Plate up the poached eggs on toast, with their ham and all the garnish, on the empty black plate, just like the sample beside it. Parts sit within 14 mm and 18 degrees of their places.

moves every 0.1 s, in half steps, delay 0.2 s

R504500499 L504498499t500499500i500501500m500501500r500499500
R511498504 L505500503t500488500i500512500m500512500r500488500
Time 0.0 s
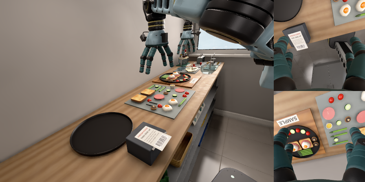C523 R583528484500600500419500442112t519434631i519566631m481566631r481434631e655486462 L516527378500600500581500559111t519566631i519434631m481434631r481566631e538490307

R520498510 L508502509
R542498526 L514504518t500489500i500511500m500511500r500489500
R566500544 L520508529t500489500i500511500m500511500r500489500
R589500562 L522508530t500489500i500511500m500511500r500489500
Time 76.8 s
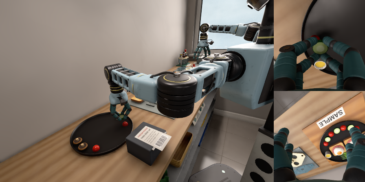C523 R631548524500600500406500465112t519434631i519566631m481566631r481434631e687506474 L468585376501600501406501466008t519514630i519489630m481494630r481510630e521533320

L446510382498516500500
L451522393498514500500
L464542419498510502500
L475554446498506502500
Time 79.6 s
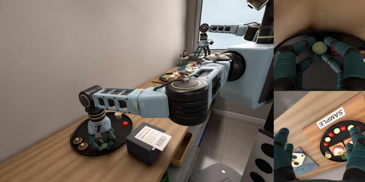C523 R631548524500600500406500465112t519434631i519566631m481566631r481434631e687506474 L455597349500600500403500478017t519518631i519484631m481490631r481514630e524535317

L502496500
L502486500i500501500m500501500
L505470503
L513450514500502500500m500504500
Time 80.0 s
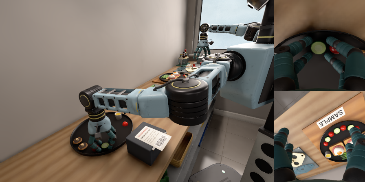C523 R631548524500600500406500465112t519434631i519566631m481566631r481434631e687506474 L455597349500600500403500478025t519520631i519479631m481476631r481519631e524535317

L524436528500506500500
L544444557500510500500e507494495
L563462582500514500500e507502495
L577482601500516500500
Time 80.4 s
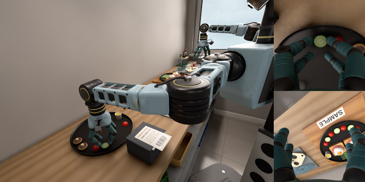C523 R631548524500600500406500465112t519434631i519566631m481566631r481434631e687506474 L457589352500600500402500480023t519520631i519480631m481480631r481519631e525533316

L582492608502518500500
L585496612502518498500
L587498613502518498500e478500521
L587500613502518498500e469504528
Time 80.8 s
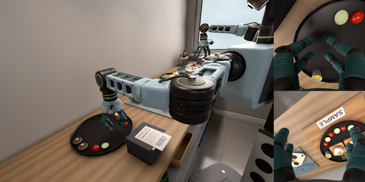C523 R631548524500600500406500465112t519434631i519566631m481566631r481434631e687506474 L469586369499600499401499489023t519520631i519481631m481480631r481519631e525533316

L587500613502518500500e462504536
L587500613502518500500e456502547
L588498615502518500500e448498557
L588498615502518498500e444498568
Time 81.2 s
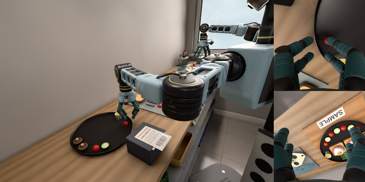C523 R631548524500600500406500465112t519434631i519566631m481566631r481434631e687506474 L484586388499600499400499499023t519520631i519481631m481480631r481519631e519533322

L587500613502518498500e442498579
L587500613502518498500
L587500613502518500500
L588498615502518500500
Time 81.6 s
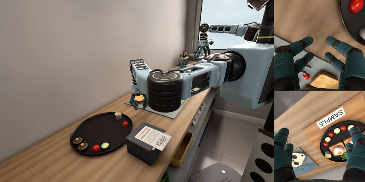C523 R631548524500600500406500465112t519434631i519566631m481566631r481434631e687506474 L498586407499600499400500510023t519520631i519481631m481480631r481519631e510533334

L588498615502518500500
L588498615502518498500
L587500613502518498500
Re498500500 L587500613502518498500e486496637
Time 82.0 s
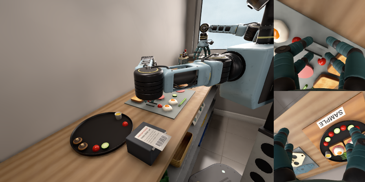C523 R631548524500600500406500465112t519434631i519566631m481566631r481434631e687506474 L513586427499600499402499520023t519520631i519481631m481480631r481519631e502532354

L587500613502518500500e499492641
L587498613502518500500
L587498613502518500500
L585500612502518500500
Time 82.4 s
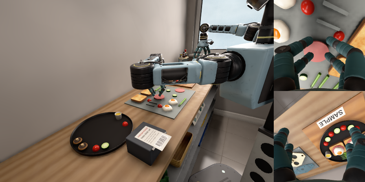C523 R631548524500600500406500465112t519434631i519566631m481566631r481434631e687506474 L529586448500600499405500532023t519520631i519481631m481480631r481519631e501532377

L582502608504518499500
L577504601504516499500
L571506590504514499500
L555506571502510500500
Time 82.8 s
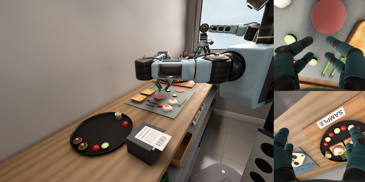C523 R631548524500600500406500465112t519434631i519566631m481566631r481434631e687506474 L541586465500600499408501540023t519520631i519481631m481480631r481519631e507532399

L538504550502508502500
L521502526
hold
hold
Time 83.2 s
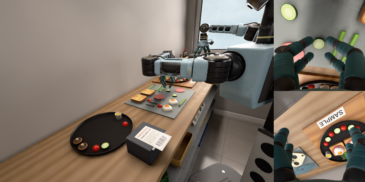C523 R631548524500600500406500465112t519434631i519566631m481566631r481434631e687506474 L550587476500600499411500546023t519520631i519481631m481480631r481519631e514532409

hold
hold
hold
hold
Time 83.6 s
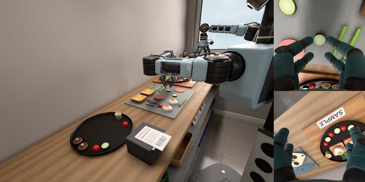C523 R631548524500600500406500465112t519434631i519566631m481566631r481434631e687506474 L551587477500600500411500546023t519520631i519481631m481480631r481519631e514532410

hold
L500500498
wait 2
L499508496t500501500i500498500m500498500r500502500
L499518496
L499534496500500498500
L497544496
L500544498
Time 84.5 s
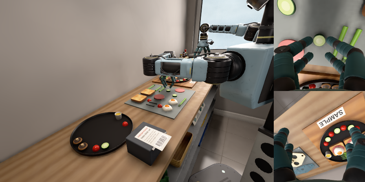C523 R631548524500600500406500465112t519434631i519566631m481566631r481434631e687506474 L550589477500600500411500546025t519521631i519479631m481479631r481521631e514533409

L500534498
L502518498
hold
hold
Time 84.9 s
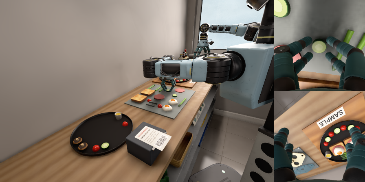C523 R631548524500600500406500465112t519434631i519566631m481566631r481434631e687506474 L550596477501600500411501546026t519521631i519479631m481478631r481521631e514536409

L500500498
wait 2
Lt500496500i500505500m500505500r500495500
hold
Lt500496500m500505500r500495500
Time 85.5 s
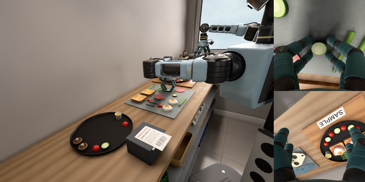C523 R631548524500600500406500465112t519434631i519566631m481566631r481434631e687506474 L550597477501600500411500546026t519521631i519479631m481478631r481521631e514536409

Lt499496500i500505500m500505500r500495500
Lt499496500i500505500m500505500r500495500
Lt500496500i500505500m500505500r500495500
Lt500496500i500505500m500505500r500495500
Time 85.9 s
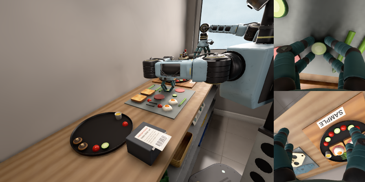C523 R631548524500600500406500465112t519434631i519566631m481566631r481434631e687506474 L550597477501600500411500546014t519515631i519485631m481484631r481515631e514536409

Lt500499499i500501499m500502499r500498499
Lt500497498i500506497m500506497r500493497
Lm500506497
L502492498t500497499
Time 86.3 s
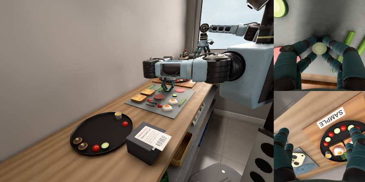C523 R631548524500600500406500465112t519434631i519566631m481566631r481434631e687506474 L550597477501600500411500546010t519513631i519487631m481487631r481513631e514536409

L502478498m500504499r500496499
L494458489500502500500m500503499
L485440476500506500500
L466438452500514500500
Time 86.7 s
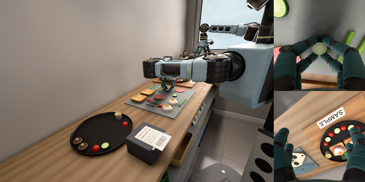C523 R631548524500600500406500465112t519434631i519566631m481566631r481434631e687506474 L550595477501600500411501546008t519513630i519488630m481489630r481511630e513535409

L446454423500522500500
L430474400500528500500
L421488387500532500500e454492381
L416496384498534500500
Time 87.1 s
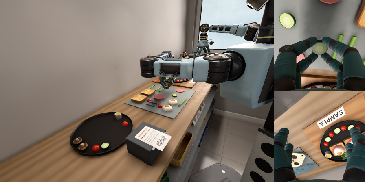C523 R631548524500600500406500465112t519434631i519566631m481566631r481434631e687506474 L544586468500600501416500554008t519513630i519488630m481489630r481511631e507532397

L416500382498534500500
L416500382498534500500
L416500380498534500500
L416500380498534502500
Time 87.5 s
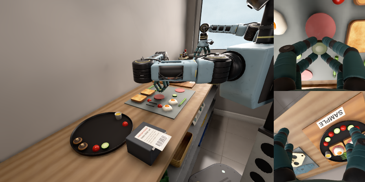C523 R631548524500600500406500465112t519434631i519566631m481566631r481434631e687506474 L529585449501600501428500569008t519513630i519488630m481489630r481511631e501532374

L417500380498534502500
L418500382498534502500
L416500382498536500500
L416500382498536500500e543502388
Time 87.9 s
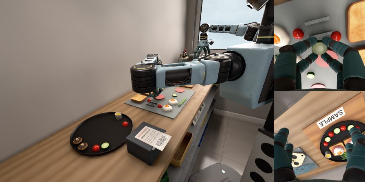C523 R631548524500600500406500465112t519434631i519566631m481566631r481434631e687506474 L515585429500600501443499582008t519513630i519488630m481489630r481511631e503532350

L416500380498534500500e550504399
L417500380498534500500e553506408
L418498382498534502500e556504420
L417500380498534502500e554502430
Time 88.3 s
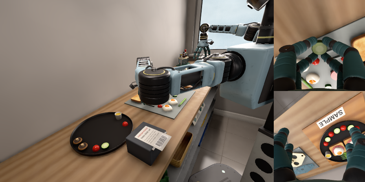C523 R631548524500600500406500465112t519434631i519566631m481566631r481434631e687506474 L500585410501600501461499592008t519513630i519488630m481489630r481511631e511533331

L416500380498534502500e552504443
L418504383498534500500e546504452
L424514391498532500500e536502464
L438530410498526502500e524502479
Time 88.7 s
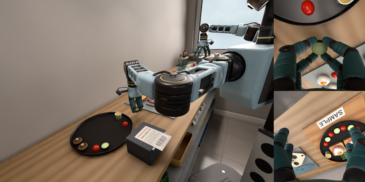C523 R631548524500600500406500465112t519434631i519566631m481566631r481434631e687506474 L485585390500600501480499598008t519513630i519488630m481489630r481511631e520533320

L457550435498518502500
L474558460
L488552480500506502500
L496536491
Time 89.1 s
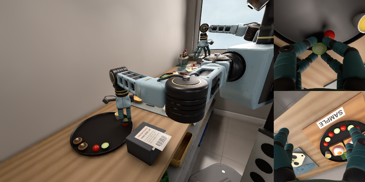C523 R631548524500600500406500465112t519434631i519566631m481566631r481434631e687506474 L475591376501600500494500600008t519513630i519488630m481489630r481511631e524534317

L502520498
Li501504499m501501500r501497498
L502500500i501503499m501500500
Lt500498500i501503499m501501500r501498499
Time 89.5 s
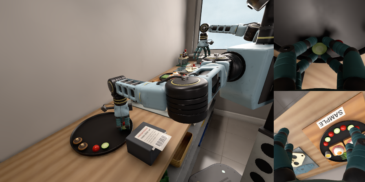C523 R631548524500600500406500465112t519434631i519566631m481566631r481434631e687506474 L474598375500600501496499600008t519513630i519488630m481489630r481511631e524533317

Li501504499
Li501504499r501498500
hold
L504498499
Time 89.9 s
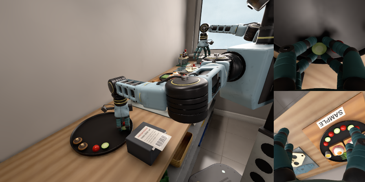C523 R631548524500600500406500465112t519434631i519566631m481566631r481434631e687506474 L474598375500600501496499600008t519513631i519488631m481488631r481511630e524533317

hold
hold
hold
Lt500499499i500502499m500501499r500499499
Lt500499500i500500499m500501500r500500499
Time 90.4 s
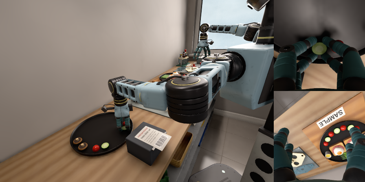C523 R631548524500600500406500465112t519434631i519566631m481566631r481434631e687506474 L474597375500600501496499600008t519513631i519488631m481488631r481511631e524533317

Lt500502500i500498500m500498500r500502500
Lt500505500i500496500m500495500r500504500
Lt500507500i500494500m500492500r500508500
Lt500506500i500493500m500493500r500508500
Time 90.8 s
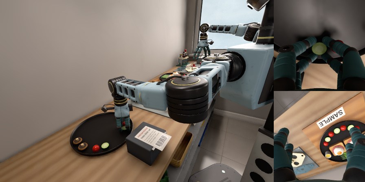C523 R631548524500600500406500465112t519434631i519566631m481566631r481434631e687506474 L474597375500600501496499600011t519514631i519486631m481487631r481513630e524533317

Lt500503500i500496500m500496500r500505500
hold
L504492499
L504480499
